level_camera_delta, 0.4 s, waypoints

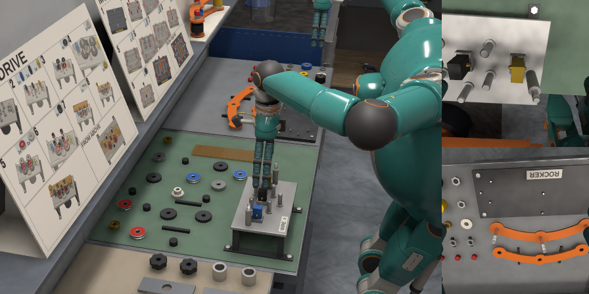R 313 666 1793, 0 100 0, -22 0 -98, 126, tips 0 -75 146, 12 74 147, -12 74 147. L 109 776 1204, 0 100 0, 22 0 98, 126, tips 0 75 146, 12 -74 147, -12 -73 147. Base. Camera 919, 0 52 86, 100 0 0

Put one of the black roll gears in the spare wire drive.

L482487497500509500483t500487500i500512499m500511499 B500500500
